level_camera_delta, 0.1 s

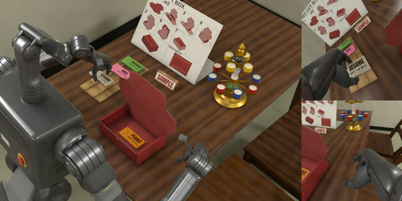R 197 1395 1069, -44 81 39, 71 4 71, 38, tips 16 10 124, 15 84 125, 7 44 74, -10 41 66, -22 39 60. L -149 1364 1455, -5 100 -5, -72 -8 -69, 29, tips 15 -16 124, 15 -76 125, 6 -44 67, -9 -40 59, -21 -40 54. Base. Camera 1468, 3 72 69, 100 -5 0

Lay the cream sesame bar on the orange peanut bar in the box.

R500500500500500500501t500500500i500500500m500500500r500500500l500500500 L494490432493501508485t501488498i501512498m500500498r499500498l500500498 B500500500
